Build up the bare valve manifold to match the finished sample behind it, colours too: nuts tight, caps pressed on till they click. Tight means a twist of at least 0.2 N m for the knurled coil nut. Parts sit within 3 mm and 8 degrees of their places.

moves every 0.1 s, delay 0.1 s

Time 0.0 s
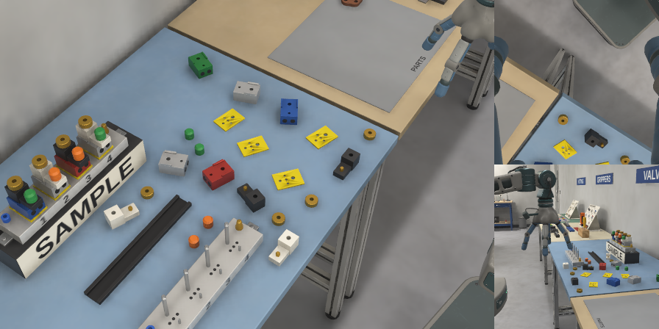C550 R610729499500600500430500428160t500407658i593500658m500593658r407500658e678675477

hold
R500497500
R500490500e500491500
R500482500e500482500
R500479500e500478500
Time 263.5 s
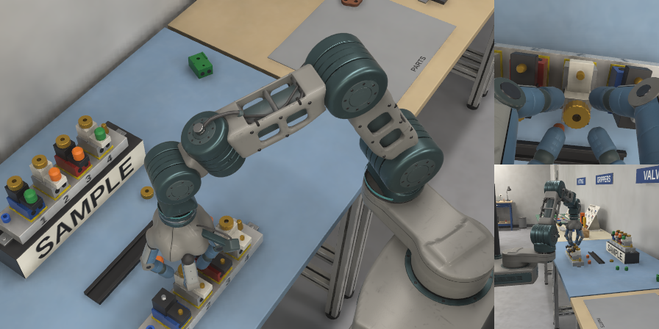C550 R474763407500600500408500460040t500471657i530500657m500529657r470500658e538674433

R500500500501440500500
R500500500501439500500
R500500499500439500500e500504501
R500500500500440500500
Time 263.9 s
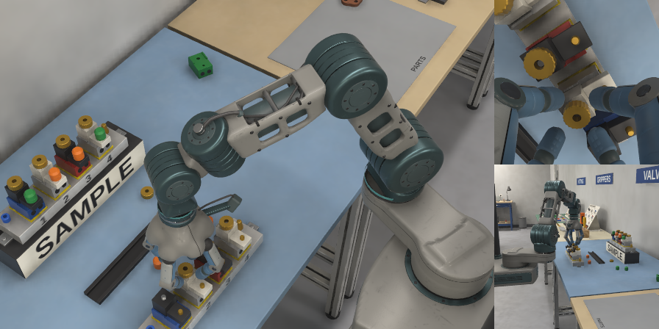C550 R474763407500600500475500403040t500471657i530500657m500529657r470500658e538674433

R501500501500440500500
R500500500500440500500
R500500500500440500500
R500500501500440500500t500512500i488500500m500489501r513500500
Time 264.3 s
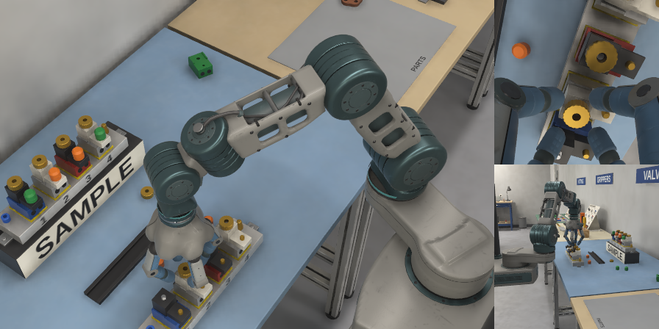C550 R474763407500600500560500420040t500471657i530500657m500529657r470500658e538675433

R500500500500440500500
R500500500500453500500t500511500i488500500m500488500r512500500
R501499500500477501500t500502498i496500498m500496497r504500497
R501500500500494501500t500506496i492500495m500491494r509500494
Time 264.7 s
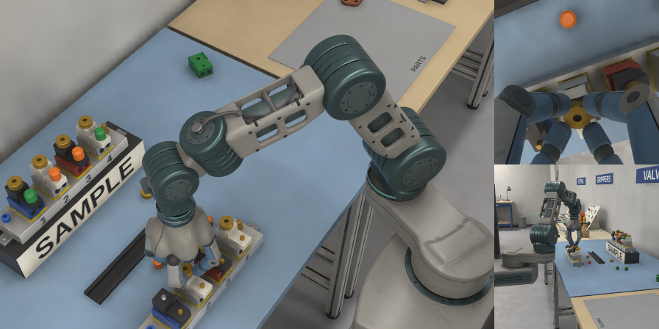C550 R474763407500600500599500489023t500480659i521500658m500522659r479500659e537675433

Rt500509494i486500492m500486492r515500491
Rt500510495
R500500500500514500500t500516491i476500486m500477487r524500486
R500501500500537500500t500525484i463500473m500464474r537500473
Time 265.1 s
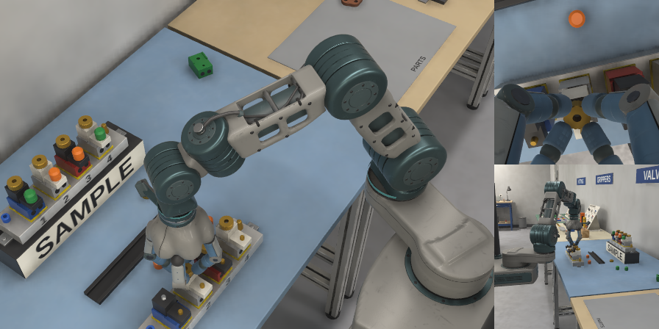C550 R474763407500600500600500495021t500480657i520500657m500520657r480500657e538675433

R500501500500554500500t500527483i460500470m500461471r539500470e499504500
R500504500500560499500t500518488i471500478m500471478r530500478
R500504500500561500500t500519488i470500477m500470477r530500477
R500504500500561500500t500520487i469500476m500469476r531500476
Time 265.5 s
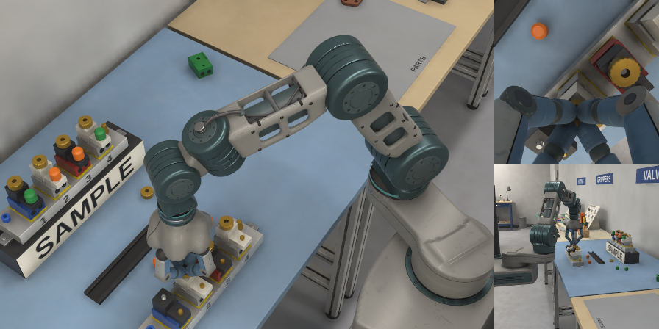C550 R474763407500600500574500433008t500487653i514500653m500513653r487500653e538676433

R500504500500561499500i468500475m500468475r532500475
R500504500500561499500t500521486i467500474r533500474
R500504500500561500500i466500473m500467473r534500473
R500504500500561500500
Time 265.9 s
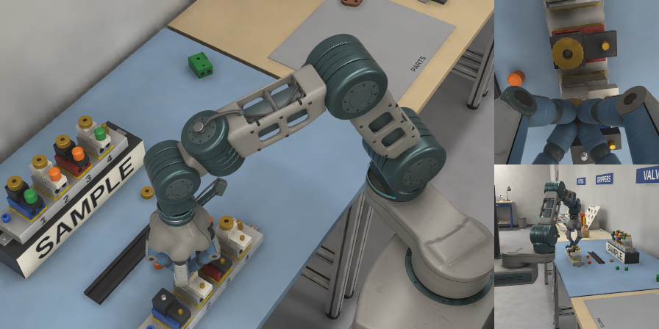C550 R474763407500600500493500400008t500487653i514500654m500513653r487500653e538675433

R500504500500561499500
R500504499500561499500
R500504499500561500500e500502500
R500504499500561500500e500503501
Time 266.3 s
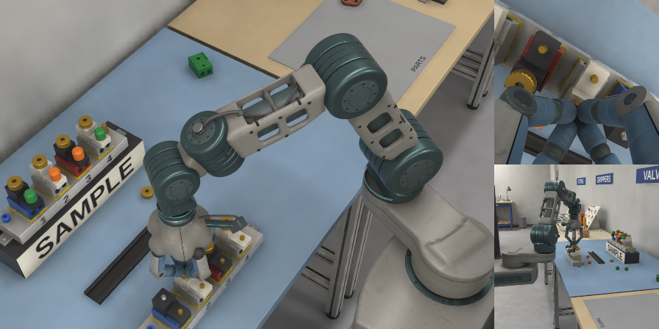C550 R474763407500600500418500443008t500487653i514500654m500514653r487500653e537674432

R500504500500561500500
R500504500500561500500
R500504500500562500500
R500504500500563500500
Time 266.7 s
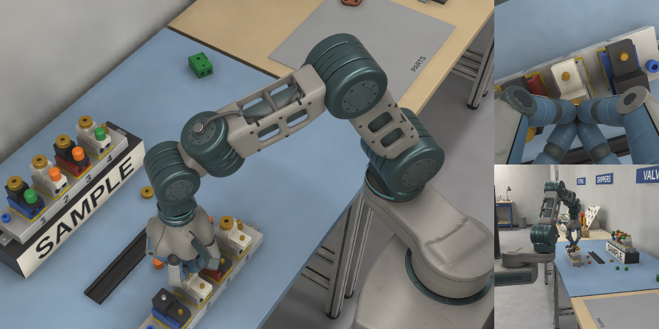C550 R474763407500600500404500527008t500487653i514500654m500514653r487500654e538674432

R500504500500563500500
R500504500500564500500
R500505500500563500500
R500505500500563500500
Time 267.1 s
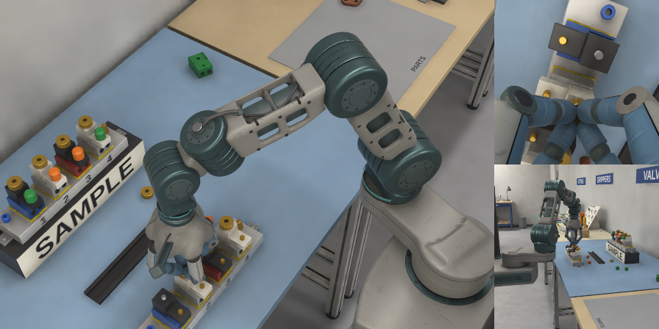C550 R474762407500600500461500592008t500487653i514500654m500514654r487500654e537674432

R500505500500559500500e499502500
R500505500500550500500e500503501
R500505500500541500500t500513491m500472477r535500472
R500505500500533500500m500475479r535500471
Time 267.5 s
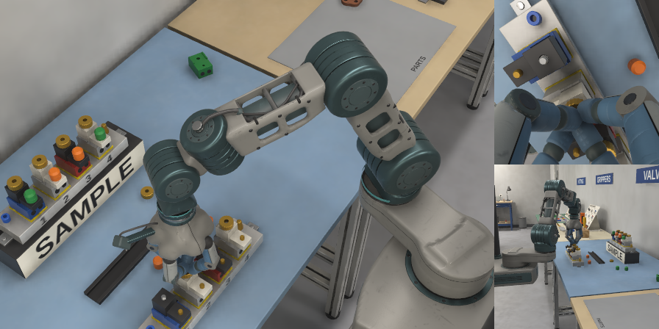C550 R474762407500600500541500591000t500494649i514500654m500507650r487500654e538674432

R500505500500522500500i466500472
R500505501501511499500
hold
R500505500500502500500
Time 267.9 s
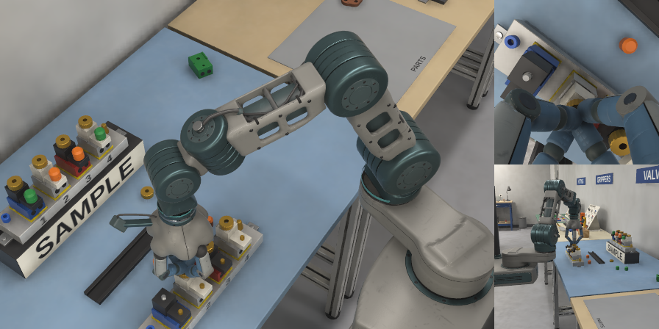C550 R474762407500600500568500574000t500494649i514500654m500507650r487500654e537673432

Rt500511493i468500475m500478482r532500475
Rt500505497i474500482m500485489r526500482
Rt500501499i480500487m500491493r520500487
R500502501t500497501i485500490m500496496r515500490
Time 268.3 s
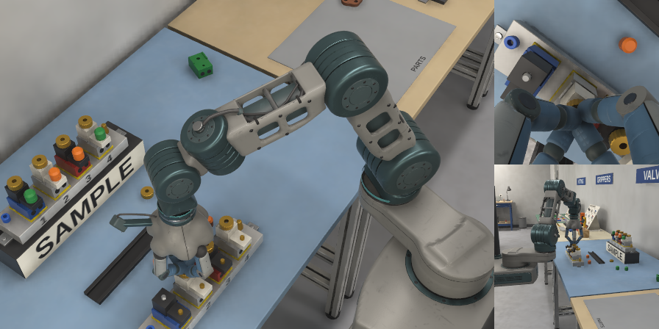C550 R474762407500600500568501573000t500493650i514500654m500507650r487500654e538673432

R500499501t500487505i498500498m500509503r501500498
R500498500t500478507i512500502m500522507r487500502
Rt500478507i516500504m500525508r484500504
R500498500t500487503i516500504m500518505r484500504
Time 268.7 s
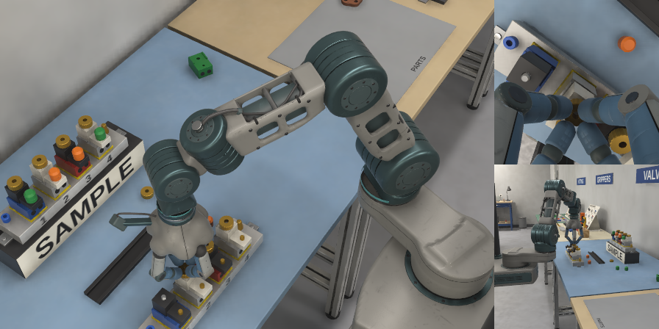C550 R474762407500600500569500573023t500477655i518500654m500519654r482500654e538673432

Ri508500502m500508502r492500502
Rt500501500i500500501m500501501r500500501
R498491504500499500500t500503499i493500498m500495499r507500498
R495479511500497500500t500499500i499500500m500501500r501500500
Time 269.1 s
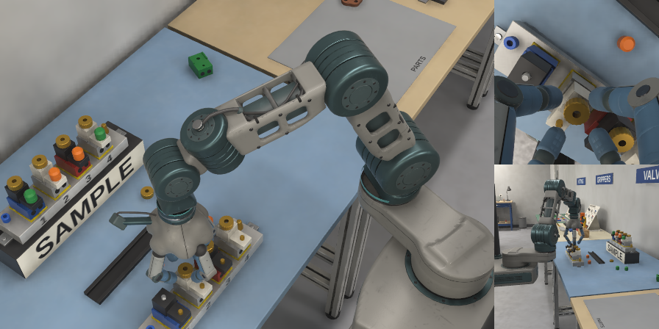C550 R474761407500600500569500573043t500469657i529500657m500531657r471500658e538673432

R491482523500485500500t500504498i492500497m500492497r509500497
R486497535500469500500t500515494i478500489m500478489r522500489
R483509540500459499500t500503501i502500501m500498501r498500501
R484513538500456500500t500504499i493500497m500492497r507500497
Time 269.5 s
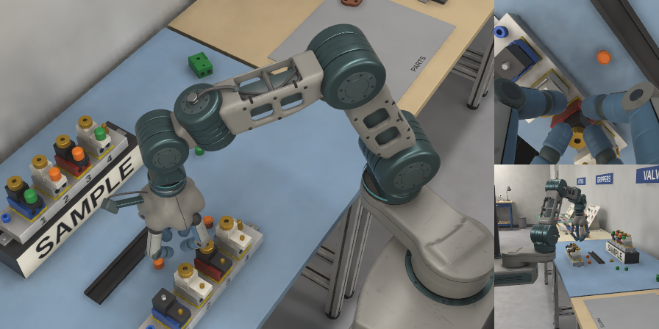C550 R470757418500600500543500590020t500478654i515500652m500518652r486500652e538673436

R486513534500455500500t500494504i514500506m500511506r486500506
R487513532501455501500
R487513531500455501500t500496502
R487512531500456500500
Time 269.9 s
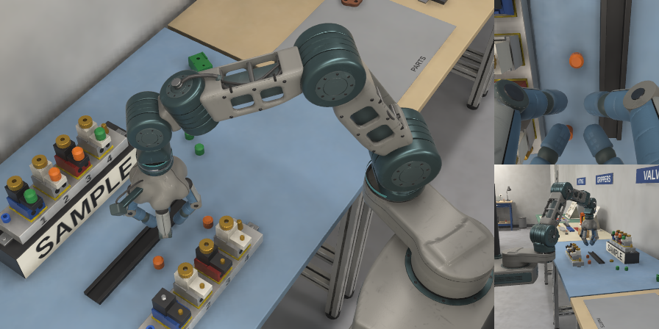C550 R463762433500600500478500598032t500474657i525500657m500525657r476500657e533677441

R487512531500456500500e489514513
R487513530500455501500e489514513
R487513531500455501500e489514513
R486512532500456501500e488515514
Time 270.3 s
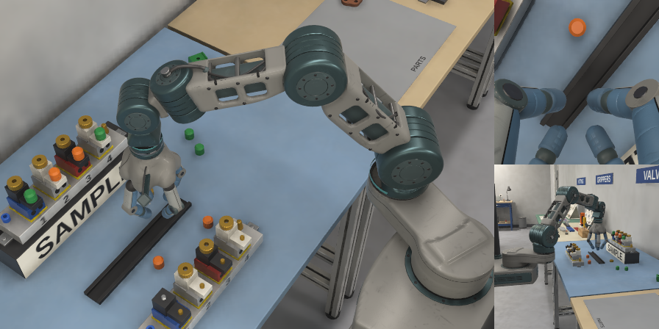C550 R458768446500600499422501563035t500473657i527500657m500527657r473500658e528682446

R486514534501456500500
R486515536501456500500
R486517532500462500500
R488517527500471501500
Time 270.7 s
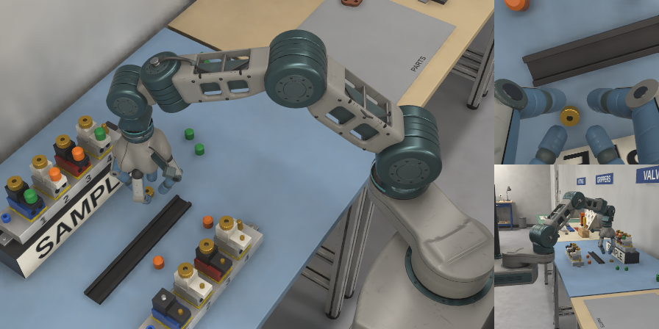C550 R452774461501600500400501504035t500473657i527500657m500527657r473500658e522689452

R493512517500482501500
R498505507
hold
hold
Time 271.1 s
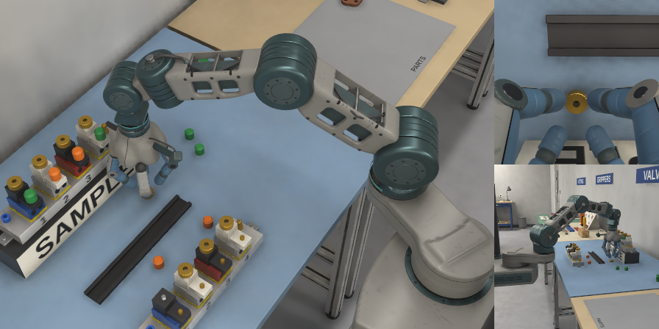C550 R449778467500600499402500482035t500473657i527500657m500527657r473500658e518694456

R500506500
R500514501
R500518500
R500517500
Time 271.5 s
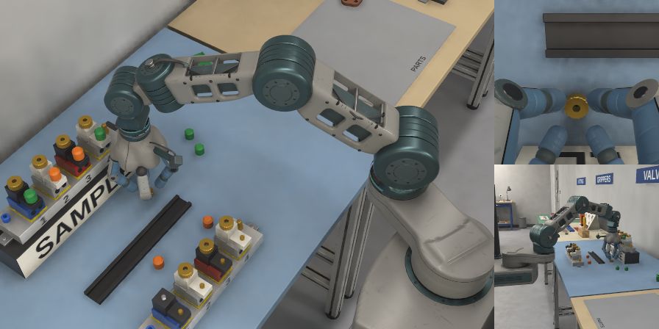C550 R449782467500600500402500482035t500473657i527500657m500527657r473500658e518695456

R500512500
R500507500
R500504500
hold
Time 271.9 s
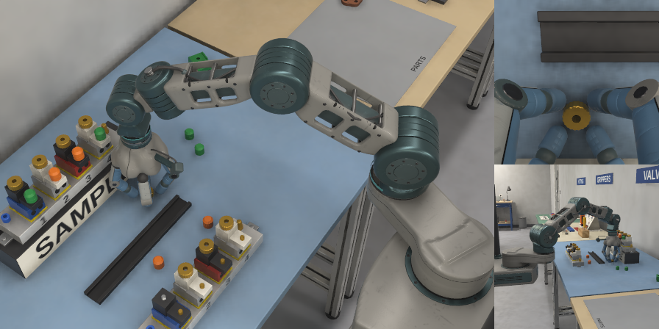C550 R449786467500600500402500482035t500473657i527500657m500527657r473500657e516697457

hold
Rt500511500i489500500m500490500r511500500
Rt500503499i495500498m500495498r505500498
R501503500t500507497i488500495m500488495r512500495
Rt500509495i485500492m500484492r515500492
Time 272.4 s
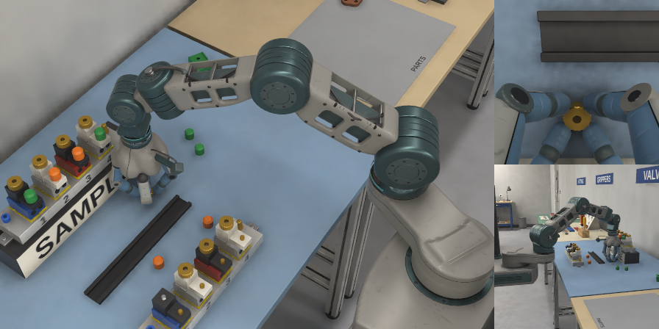C550 R449786467500600500402500482025t500478657i522500657m500522657r478500657e516697456

Ri486500494m500485494r514500494
Rm500487495
Rt500508497
hold
hold
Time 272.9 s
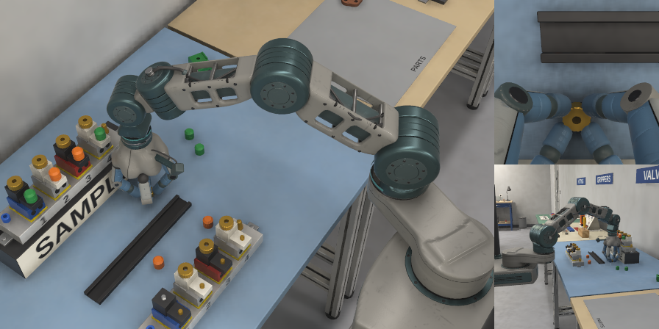C550 R449786467500600500402500482021t500480656i520500656m500520656r480500656e517697457

R502493491500493500500
R504484481500485500500
R507479470501473500500
R509481463500461499500e511490485
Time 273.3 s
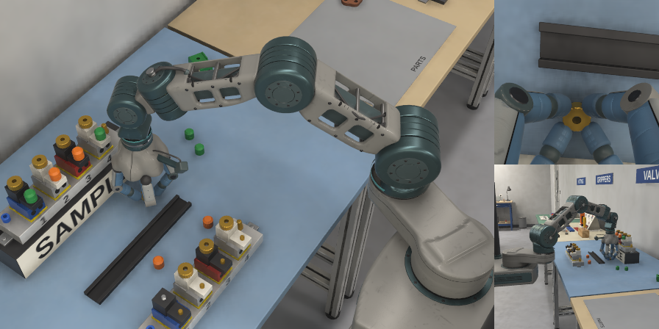C550 R451782462499600500406499467021t500480656i520500656m500520657r480500656e518694455

R509484461500456499500
R508485463500455500500
R508486464500455500500
R508487465500455499500
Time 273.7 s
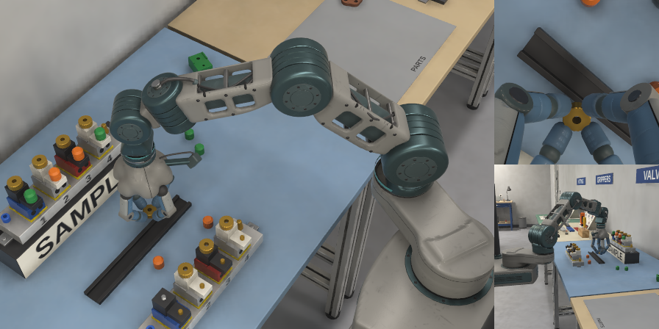C550 R454775446499600500445500417021t500480656i520500656m500520657r480500656e523689448

R508488467500455499500
R507488467500454500500
R507488467500455500500
R508487467500455499500e505497487
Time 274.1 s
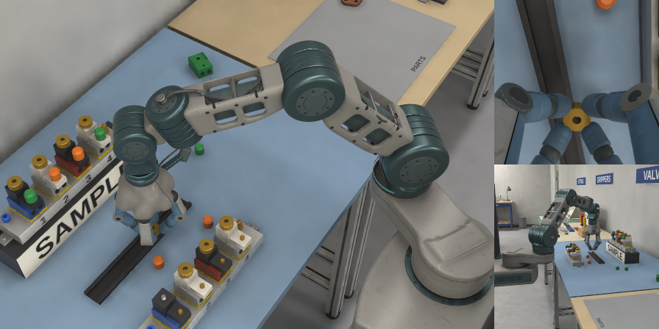C550 R457770431499600500509500400021t500480656i520500656m500520657r480500656e526686442

R508488467500455499500e506499488
R508488467499455500500i487499494m500486493r513499494
R507487465499455500500
R508487464500455499500
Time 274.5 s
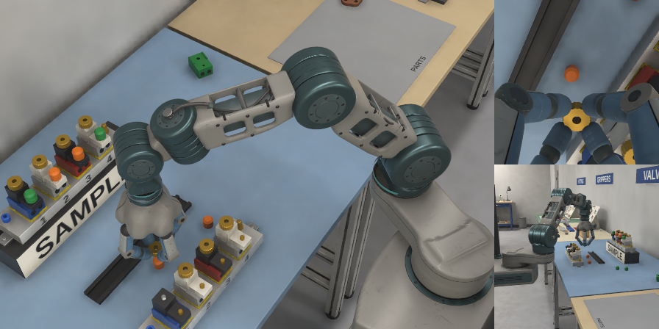C550 R461765417500600500569500428021t500480656i520500656m500520657r480500656e529684436

R509486462500455500500
R509487460500457500500
R508492463500465500500
R506499470500475500500
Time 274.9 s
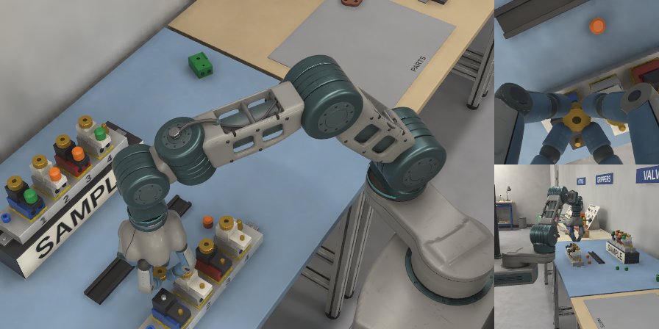C550 R464759400500600500599500484021t500480656i520500656m500520656r480500656e530682429

R504503484500487500500
R502504495
R501503499
R500502500i487499494r513499494
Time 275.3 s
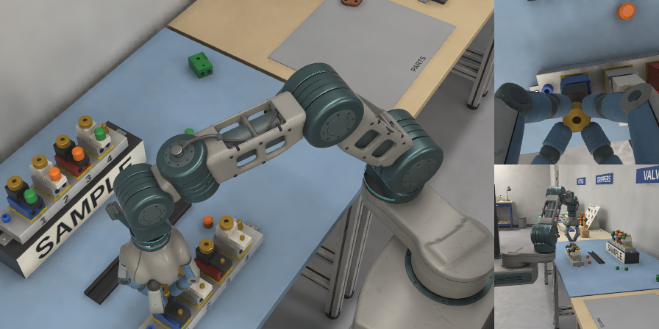C550 R466760394500600500600500501021t500480656i520500656m500520656r480500656e529682425

R500501500499500500500i487499494r513499494
Ri487499494r513499494
R500500501i487499494r513499494
Ri487499494r513499494
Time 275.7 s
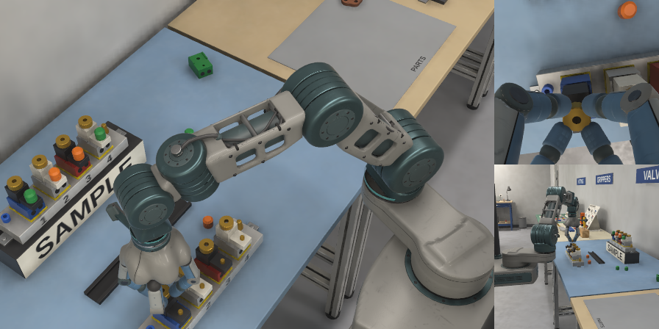C550 R466761394500600499600500501021t500480656i520500656m500520656r480500656e529682426

R500500500i487499494r513499494
R500502500500499500500i487498494r513498494
R500503500i487498494r513498494
R500504500i487498494r513498494
R500503500i487498494r513498494
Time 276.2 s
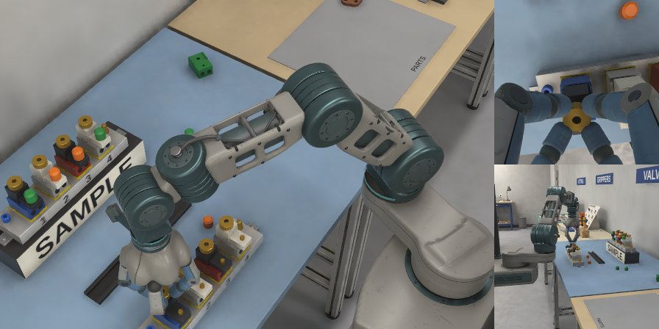C550 R465762394500600499600500502021t500480656i520500656m500520656r480500656e529682426

R500503500i487498494r513498494
R500502500i487498494r513498494
R500502500i487498494r513498494
R500502500i487498494r513498494
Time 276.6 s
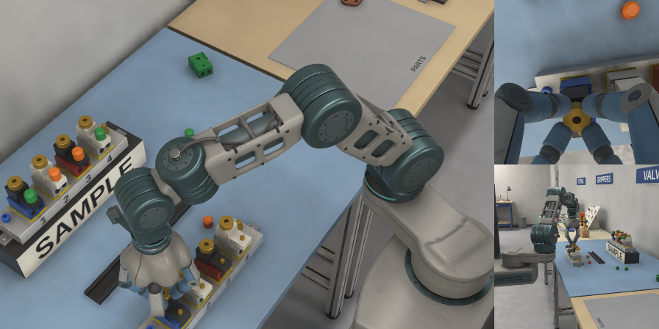C550 R465763394500600499600500502021t500480656i520500656m500520656r480500656e529683426

Ri487498494r513498494
Rt500507497i487498494r513498494
Ri487498494r513498494
Ri487498494r513498494
R500501500500504500500i487498494m501486493r513498494
R500501500500524500500i487498494m501486493r513498494
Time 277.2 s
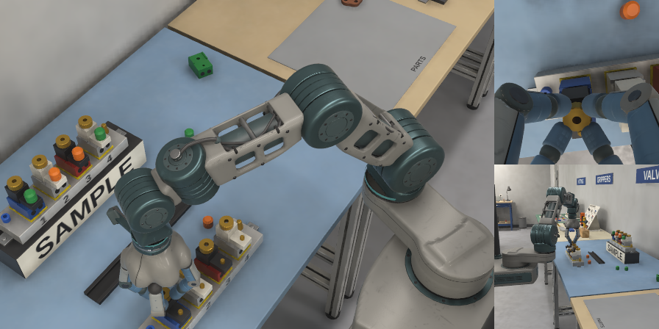C550 R466763394500600499600500502021t500480656i520500656m500520656r480500656e529683426

R500501500501547500500i487498494m501486493r513498494e501502499
R500501500501558500500i487498494m501486493r513498494
R500501500500561500500i487498494m501486493r513498494
R500501500500561500500i487498494m501486493r513498494
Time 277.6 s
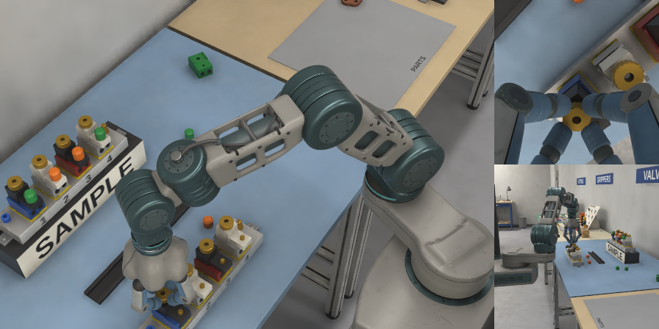C550 R466763394500600500579500439021t500480656i520500656m500520656r480500656e529683425

R500501500500560500500i487498494m501486493r512498494
R500501500500560500500i487498494m501486493r513498494
R500501500500561500500i487498494r513498494e501503501
R500501500500561500500t500508497i487498494m501486494r513498495
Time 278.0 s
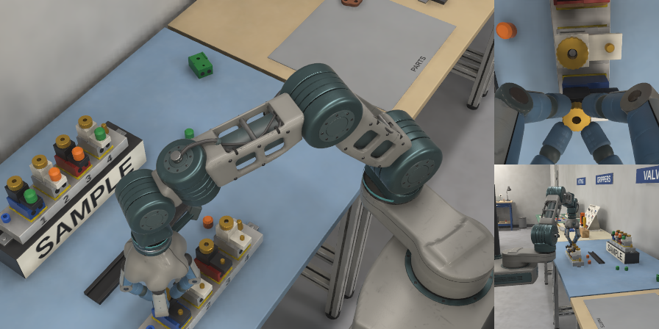C550 R465763394499600500501500400021t500480656i520500656m500520656r480500656e529682425

R500501500500560500500i487498494m501486494r513498495
R500501500500560500500i487498494m501486494r513498494
R500501500499560500500i487497494m501486493r513497493
R500501500499560500500i487497494m501486493r513497493
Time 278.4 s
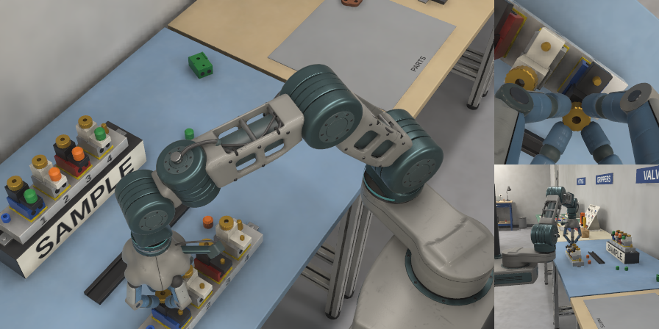C550 R465763394500600501422500437021t500480656i520500656m500520657r480500657e529682425

R500501500500561500500i487497494m501486493r513497494
R500501500500561500500i487497494m501486493r513497494
R500501500500560500500i487497494m501486493r513497494e501502501
R500501500499560500500i487497494m501486493r513497494
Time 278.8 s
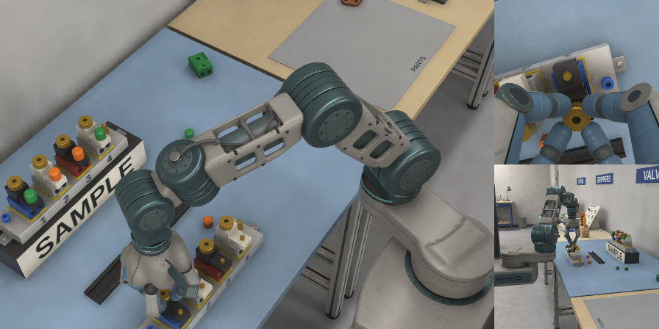C550 R465763394500600501402500522021t500480656i520500656m500520657r480500657e529681425

R500501500499560500500i487497494m501486493r513497494
R500501499500560500500i487497494m501486493r513497494
R500501499500561500500i487497494m501486493r513497494
R500501500500561500500i487497494m501486493r513497494
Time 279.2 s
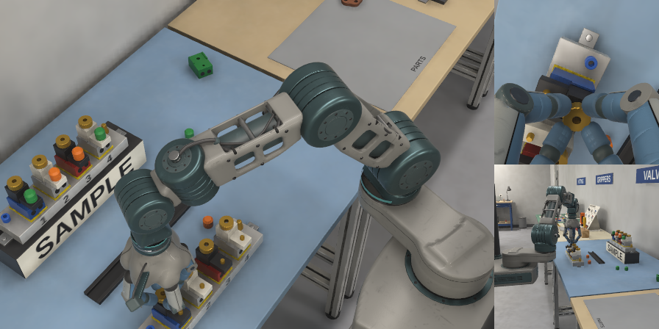C550 R466763394500600500456500590021t500480656i520500656m500520657r480500657e528681425

R500501500500560500500i487497494m501486493r513497494e500503501
R500501500500560500500i487497494m501486493r513497494
R500501500500556501500i487497494m501486493r513497494
R500501500500536500500i487497494m501486493r513497494
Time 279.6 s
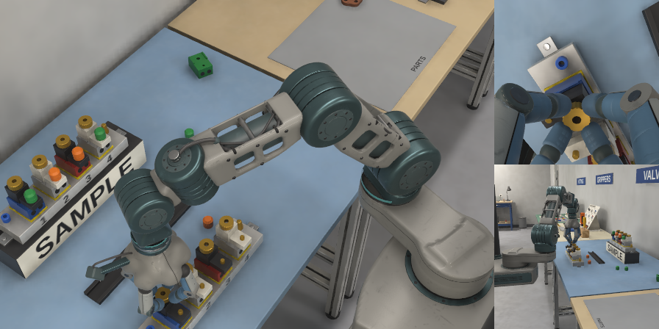C550 R466763394500600500542500591021t500480656i520500656m500520657r480500657e528682425

Ri487497494m501486493r513497494
R500501500500502500500i487497494m501486493r513497494
Ri487497494m501486493r513497494
Rt500506497i490498496m501490495r510498496
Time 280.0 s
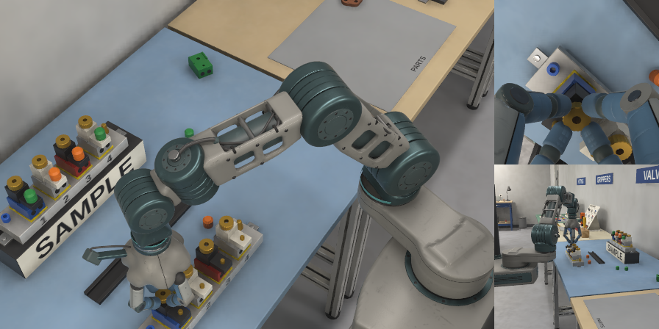C550 R466763394500600500561500579021t500480656i520500656m500520657r480500656e528681425

Rt500502499i497499499m500496499r503499499
Rt500499500i501500500m500501500r499500500
Rt500497500i503500500m500503500r497500500
Rt500495500i505500500m500505500r495500500
Rt500492500i508500500m500508500r492500500
Ri506500500
Rt500497501i504500501
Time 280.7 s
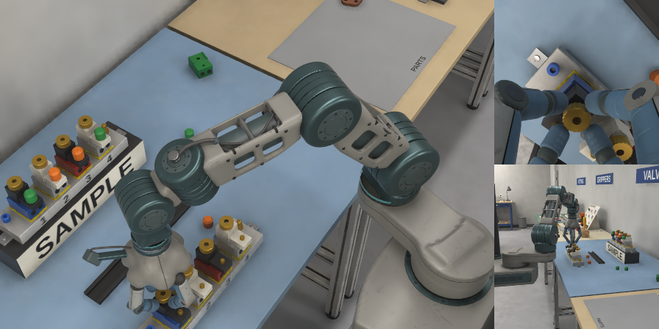C550 R466764394500600500561500580032t500474657i526500657m500525657r475500657e528681425

R500499500500496500500t500499501
R500498500500475500500
R500498500500453500500
R500499500500442500500
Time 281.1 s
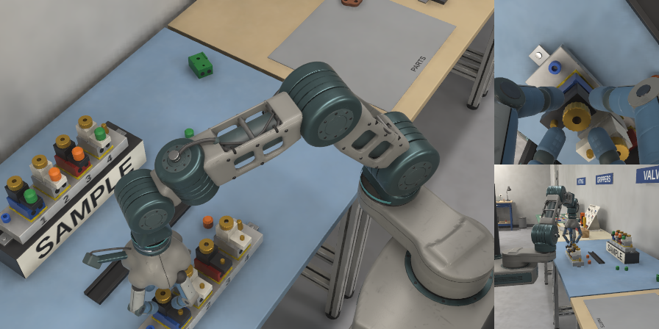C550 R466763394500600500548500588040t500470658i530500658m500530657r471500657e528681425

R500500500500440500500
R500500500500439500500
R500500500500439500500e501503501
R500500500500440500500
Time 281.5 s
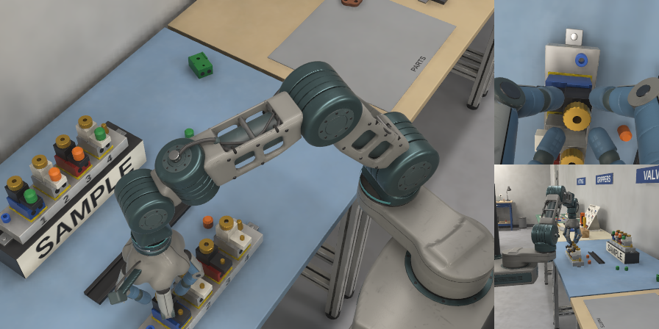C550 R466763394500600500452500588040t500470658i530500658m500530657r470500657e529681425

R500500500500440500500
R500499500500440500500
R500499500500440500500
R500500500500440500500e500505501
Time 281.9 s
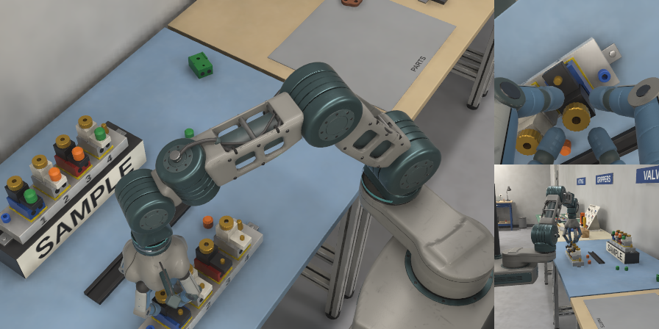C550 R466763394500600500404500529040t500470658i530500658m500530657r470500657e529681425

R500500500500439499500
R500500500501439500500
R500500500500440500500
R501500500500440500500
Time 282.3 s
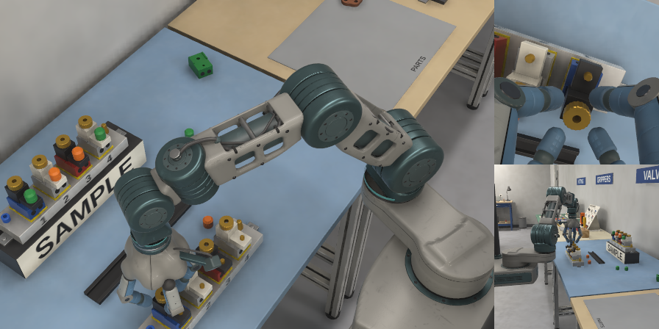C550 R465763394500600500418500443040t500470658i530500658m500530657r470500657e529683425

R500500501500440500500
R500500500500440500500
R500500500500440500500
R500500500500440500500e501505501
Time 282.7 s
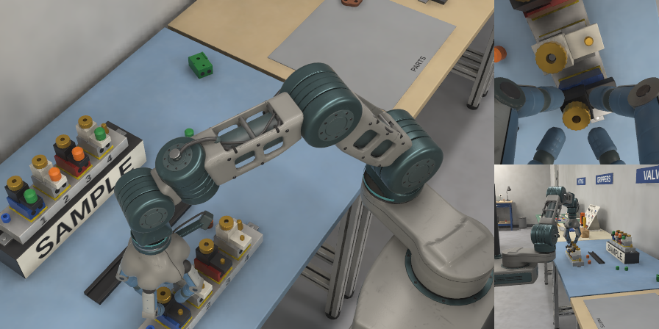C550 R466763394500600500494500400040t500470658i530500658m500530657r470500657e529682426

R500500500500440500500
R500500500500440501500
R500500500500440501500t500506500i494500500m500495501r505500501
R501500500500439500500t500512500i487500500m500489501r511500501
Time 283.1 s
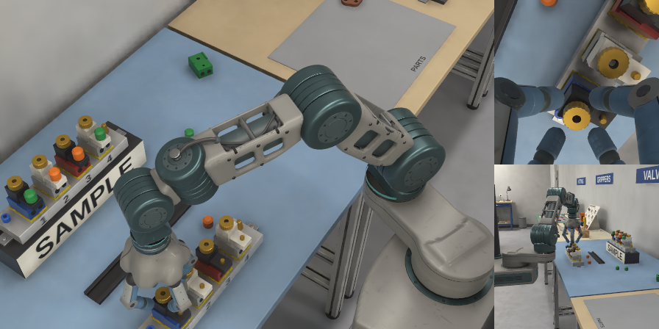C550 R465763394500600500574500433040t500470658i530500658m500530657r470500657e529683426

R500500500500443500500t500512500m500489500r511500500
R500500500500465500500t500502499i497500499m500497499r503500499
R500500499500487500500t500503497i495500496m500495496r505500496
Rt500506495i489500493m500490494r510500494
